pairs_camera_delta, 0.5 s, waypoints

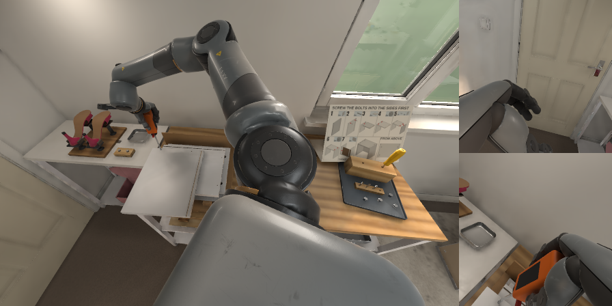R -361 -131 721, -6 64 77, -3 -77 64, 35, tips 10 22 123, 26 72 124, 6 76 124, -14 66 121. L -498 247 248, -26 -4 96, 93 -28 24, 49, tips 17 -14 124, 27 -80 125, 6 -80 125, -16 -81 121. Base. Head -64 49. Camera 1486, 0 -65 -76

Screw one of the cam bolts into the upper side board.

R: position x=+2 y=+9 z=+13 rotation rx=-1.1 ry=+1.4 rz=-0.2 grip=-14 thumb thumb_x=+11 thumb_y=+35 thumb_z=-11 index index_x=-2 index_y=-22 index_z=-6 middle middle_x=-1 middle_y=-12 middle_z=-2 ring ring_x=+0 ring_y=+0 ring_z=+0 | L: position x=-2 y=-2 z=+3 rotation rx=-0.2 ry=+0.1 rz=-0.1 grip=+1 thumb thumb_x=+0 thumb_y=+0 thumb_z=+0 index index_x=+0 index_y=+0 index_z=+0 middle middle_x=+0 middle_y=+0 middle_z=+0 ring ring_x=+0 ring_y=+0 ring_z=+0 | base forward=+0 left=+0 turn_left=+0.0 | head pan=+0.1 tilt=+0.0
